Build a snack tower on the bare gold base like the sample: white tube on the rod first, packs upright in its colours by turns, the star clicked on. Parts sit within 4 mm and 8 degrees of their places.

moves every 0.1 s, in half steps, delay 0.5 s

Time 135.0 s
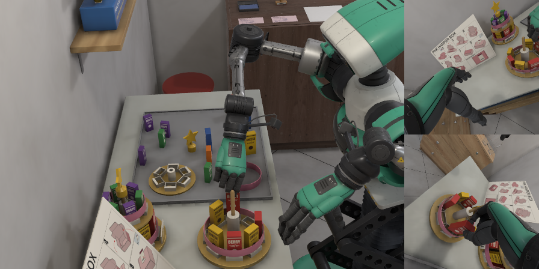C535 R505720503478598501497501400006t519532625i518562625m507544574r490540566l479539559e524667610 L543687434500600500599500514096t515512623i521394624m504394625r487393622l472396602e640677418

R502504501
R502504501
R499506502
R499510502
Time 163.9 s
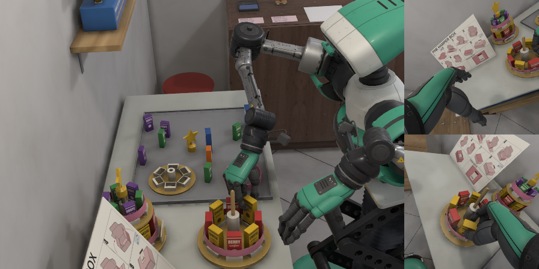C535 R515728499517597481420502440005t517533625i518562625m507544574r490540566l479539559e524665608 L543687434500600500599500514096t515512623i521394624m504394625r487393622l472396602e640677418

R500504500
R500510500
R500512500
R500510500e499498496
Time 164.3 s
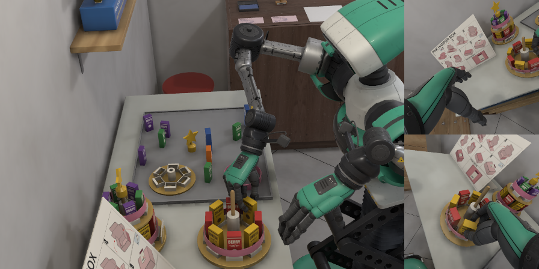C535 R515729499517597481420502440005t517533625i518562625m507544574r490540566l479539559e523665608 L543687434500600500599500514096t515512623i521394624m504394625r487393622l472396602e640677418

hold
hold
Rt502501499
hold
Ri500496499
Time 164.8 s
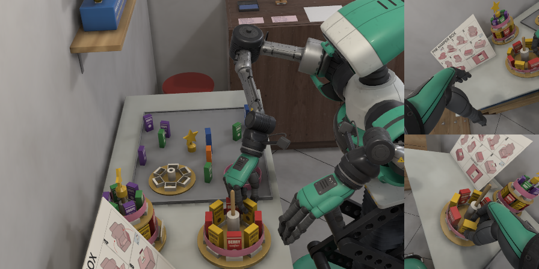C535 R515731499517597481420502439005t517533625i518562625m507544574r490540566l479539559e523666607 L543687434500600500599500514096t515512623i521394624m504394625r487393622l472396602e640677418

Rt499502500i500499500
Rt499502500i500502500
Rt499500500i500503500
Ri500503500
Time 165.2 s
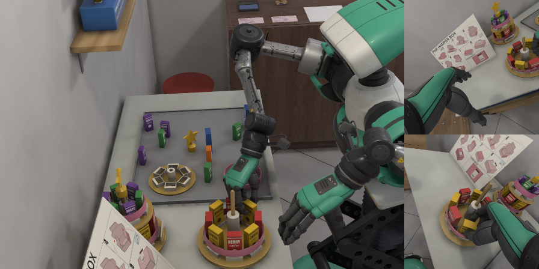C535 R515732499517597481420502440005t518533625i518562625m507544574r490540566l479539559e523666607 L543687434500600500599500514096t515512623i521394624m504394625r487393622l472396602e640677418

Rt500498500i500503500
Rt499493500i500506501
Rt499491499i499507500
Rt499493499i498504500
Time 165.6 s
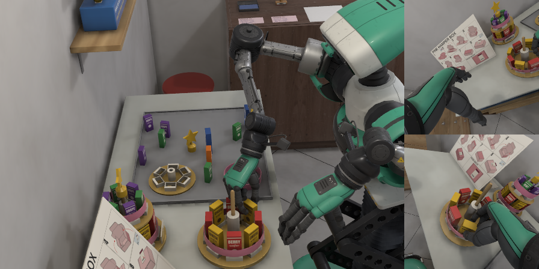C535 R515732499517597481420502440007t518531625i518562625m507544574r490540566l479539559e523666607 L543687434500600500599500514096t515512623i521394624m504394625r487393622l472396602e640677418

Rt499497500i498501500
Rt499499500i498500500r500500501
Rt499500500
hold
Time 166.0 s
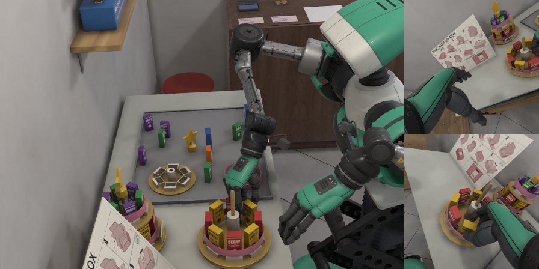C535 R515732499517597481420502440011t517529625i518567625m507544574r490540566l479539559e523666607 L543687434500600500599500514096t515512623i521394624m504394625r487393622l472396602e640677418

hold
R500498500
R498496499
R498490499
R500466500
R499442504
R484432516499496502500
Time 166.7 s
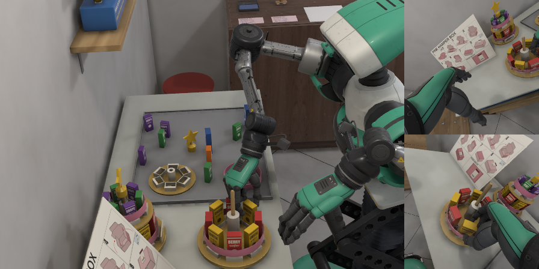C535 R515732499517597481420502440020t515523624i515571625m507544574r490540566l479539559e523666607 L543687434500600500599500514096t515512623i521394624m504394625r487393622l472396602e640677418

R466436533499494502500
R439458560502490501500e520494563
R418480581502484501500e522512574
R406498592501482503500e521530572
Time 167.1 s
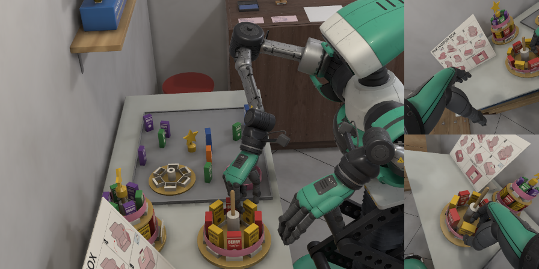C535 R515727499517597481420502440020t515523624i515571625m507544574r490540566l479539559e524665607 L543687434500600500599500514096t515512623i521394624m504394625r487393622l472396602e640677418

R405506594501482503500e520538563
R405514594501482503500e516542549
R405518594501482503500e513540538
R405526594501482504500e509538526
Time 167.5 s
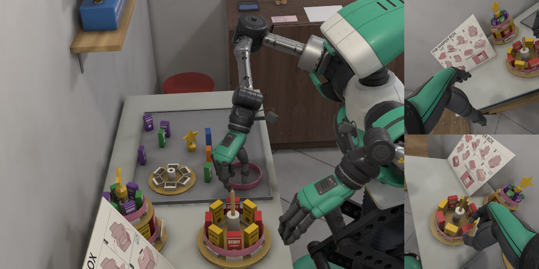C535 R506716508517597483424502435020t515523624i515571625m507544574r490540566l479539559e527661616 L543687434500600500599500514096t515512623i521394624m504394625r487393622l472396602e640677418

R406530592501482504500
R411540589501482503500
R420546579501484503500
R442552557501488503500
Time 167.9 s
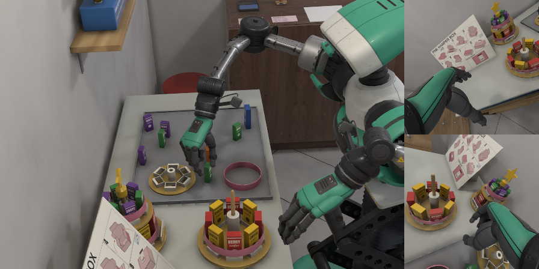C535 R486718528518597485433501426020t515523624i515571625m507544574r490540566l479539559e531668629 L543687434500600500599500514096t515512623i521394624m504394625r487393622l472396602e640677418

R467548531
R488530513501498503500
R497510503
hold
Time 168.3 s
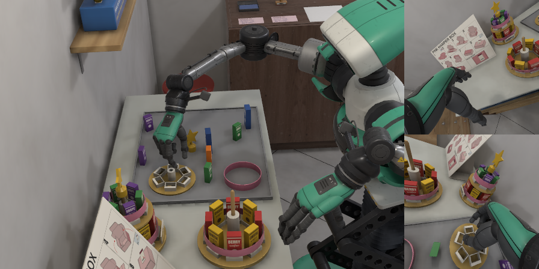C535 R467724547518598487442500418020t515523624i515571625m507544574r490540566l479539559e531677632 L543687434500600500599500514096t515512623i521394624m504394625r487393622l472396602e640677418

hold
R500504500
R500510500
R500518500
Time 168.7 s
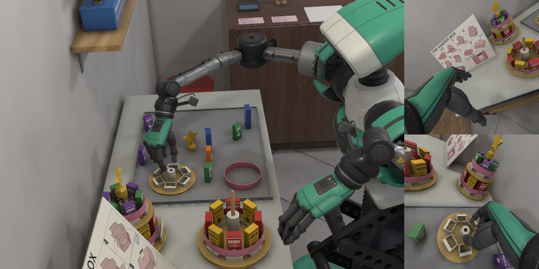C535 R460733553517598488446499416020t515523624i515571625m507544574r490540566l479539559e530683630 L543687434500600500599500514096t515512623i521394624m504394625r487393622l472396602e640677418

R500520500e502502501
R500522500e502502501
R500520500
R502518501
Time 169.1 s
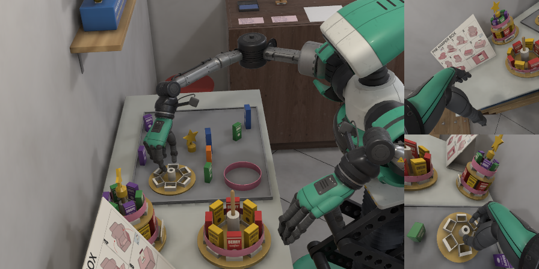C535 R460733553517598488446499416020t515523624i515571625m507544574r490540566l479539559e530683630 L543687434500600500599500514096t515512623i521394624m504394625r487393622l472396602e640677418

R500512500
R500506500
hold
hold
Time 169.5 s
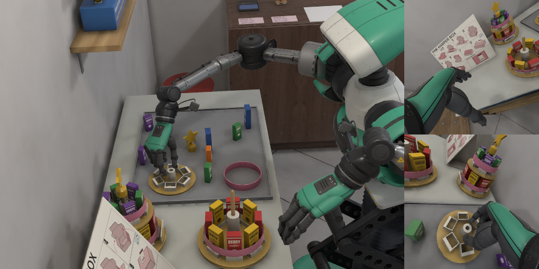C535 R460738553517598488446499416020t515523624i515571625m507544574r490540566l479539559e530684630 L543687434500600500599500514096t515512623i521394624m504394625r487393622l472396602e640677418

Rt503507500i502496500
Ri502494499
Ri502494499
Ri502494498
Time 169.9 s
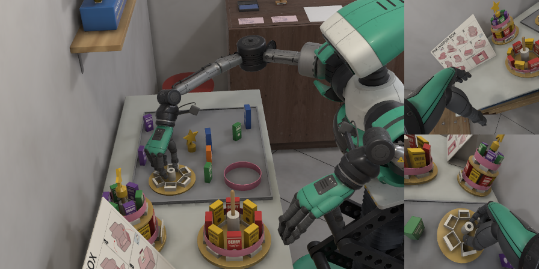C535 R460740553517598488446499416020t515523624i515571625m507544574r490540566l479539559e530685630 L543687434500600500599500514096t515512623i521394624m504394625r487393622l472396602e640677418

Ri502494498
Rt501501500i502494498
Rt501503500i502494498
Rt500505500i501494498
Rt500507499i501494498
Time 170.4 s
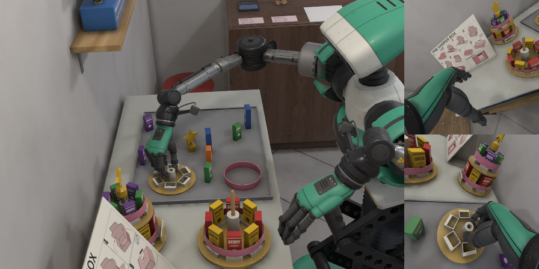C535 R460740553517598488446499416011t518529624i518565625m507544574r490540566l479539559e530685630 L543687434500600500599500514096t515512623i521394624m504394625r487393622l472396602e640677418

Rt500508499i501494498
Rt501509498
hold
R501496498
R503474499
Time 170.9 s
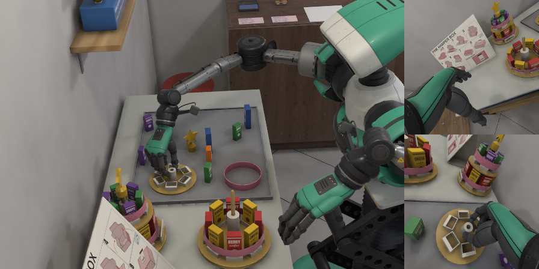C535 R460740553517598488446499416010t519528625i520562623m507544574r490540566l479539559e530685630 L543687434500600500599500514096t515512623i521394624m504394625r487393622l472396602e640677418

R504446495
R512416483
R523400467e501454498
R533396450e500450494
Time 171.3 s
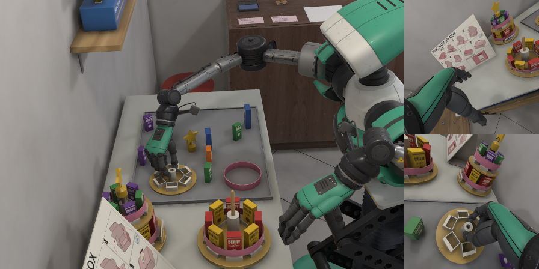C535 R460740553517598489446500416008t519530625i522563624m507544574r490540566l479539559e530685630 L543687434500600500599500514096t515512623i521394624m504394625r487393622l472396602e640677418

R542404436e498450487
R551418424
R554424416
R558434409
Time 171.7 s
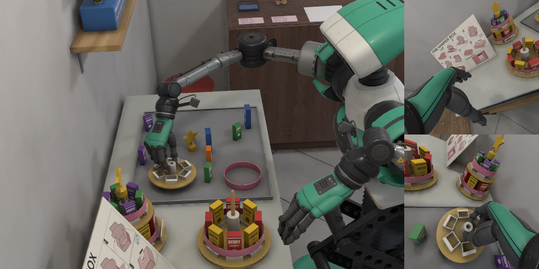C535 R461730551517598488446499416008t519530625i522563624m507544574r490540566l479539559e530681630 L543687434500600500599500514096t515512623i521394624m504394625r487393622l472396602e640677418

R561442406e490460459
R564450405500502500500e490458453
R564458403e492458447
R566464399e492464441
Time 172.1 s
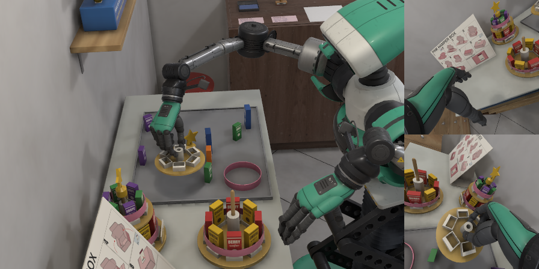C535 R470710539517598488446499416008t519530625i522563624m507544574r490540566l479539559e529671628 L543687434500600500599500514096t515512623i521394624m504394625r487393622l472396602e640677418

R566470397e493466435
R568486400e495472431
R561496406e498474432
R545514432
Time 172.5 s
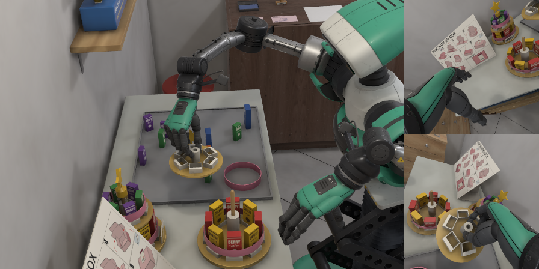C535 R483698519517598489445500416008t519530625i522563624m507544574r490540566l479539559e527663619 L543687434500600500599500514096t515512623i521394624m504394625r487393622l472396602e640677418

R525524460498502499500
R511522485
R503508497
hold
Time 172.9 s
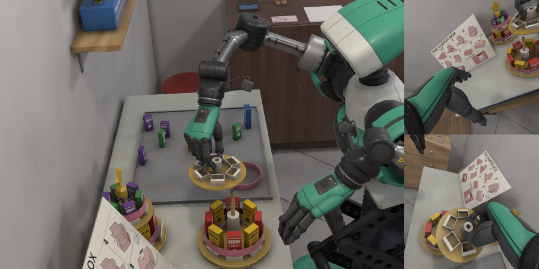C535 R497693498517598489445500416008t519530625i522563624m507544574r490540566l479539559e526656605 L543687434500600500599500514096t515512623i521394624m504394625r487393622l472396602e640677418

hold
R499500502503500497500
R499500502506502494500
R499502502
